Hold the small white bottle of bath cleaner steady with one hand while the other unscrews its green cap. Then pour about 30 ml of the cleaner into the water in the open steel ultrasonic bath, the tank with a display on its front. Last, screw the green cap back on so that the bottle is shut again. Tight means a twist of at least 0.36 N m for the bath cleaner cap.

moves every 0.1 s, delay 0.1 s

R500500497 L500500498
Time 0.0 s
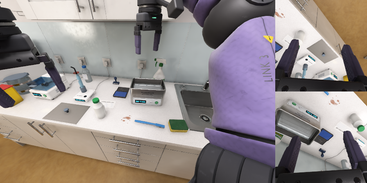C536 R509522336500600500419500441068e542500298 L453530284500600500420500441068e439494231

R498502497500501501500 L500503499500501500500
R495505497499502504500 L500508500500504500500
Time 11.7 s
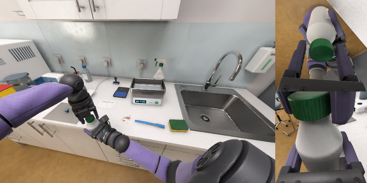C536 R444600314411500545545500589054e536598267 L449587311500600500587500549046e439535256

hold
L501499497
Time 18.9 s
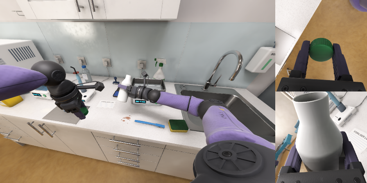C537 R479571358409499542532565569054e564560301 L447574309504599514531513406034e434518247

R528491529484500507500
R526495527485500508500
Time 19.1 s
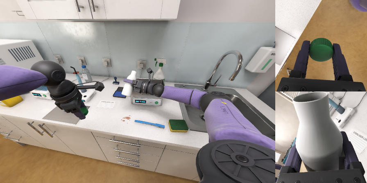C537 R486568365409500542528575560054e564553303 L447574309504599515531513406034e434518247

R522497525486500507500
R515498518489500505500
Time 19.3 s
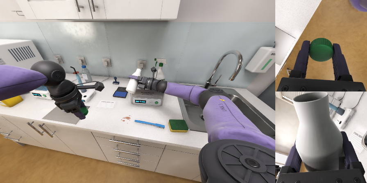C537 R491568372409499542523582552054e563551304 L447573309504599515531513406034e433518247

R509499510493500503500
R504499503
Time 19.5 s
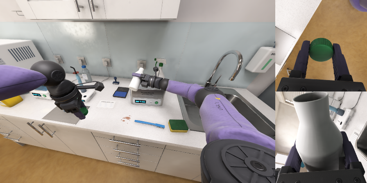C537 R494568376409500541521587545054e560551306 L447574309504599514531513406034e433518247

hold
hold
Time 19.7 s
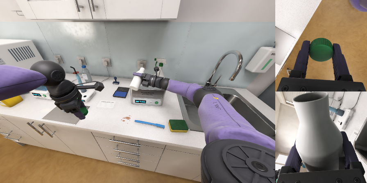C537 R495568377409500541520587544054e559551306 L447573309504599514531513406034e433517247

hold
hold
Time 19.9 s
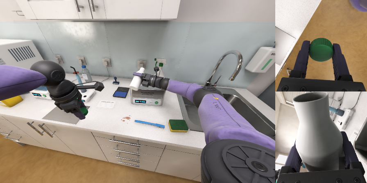C537 R495568377409500542520587544054e559551306 L447573309504599515531513406034e433517247

R499498496
hold
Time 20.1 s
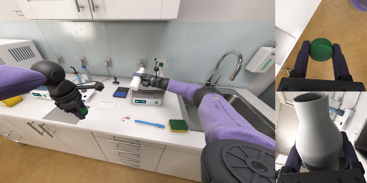C537 R495568377409500541520587544054e559551306 L447573309504599514531513406034e433517247

R499499496
hold
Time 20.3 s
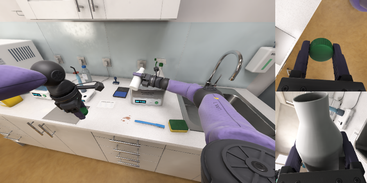C537 R495568377409500541520587544054e559551306 L447573309504599514531513406034e433518247

hold
R500498497
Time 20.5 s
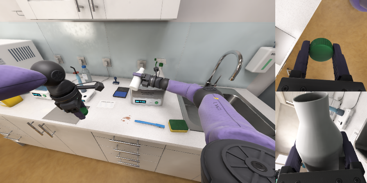C537 R495568377409500541520587544054e559551306 L447573309504599514531513406034e433518247

hold
hold
